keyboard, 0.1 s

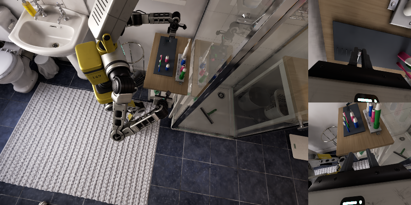R 109 838 394, 15 58 80, 98 0 -19, 39. L 194 904 938, 0 100 1, -19 1 -98, 12. Base. Camera 973, 5 93 37, 100 -5 0

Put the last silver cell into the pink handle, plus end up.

L> d7 r7 s20 k1 e1 l6 x12
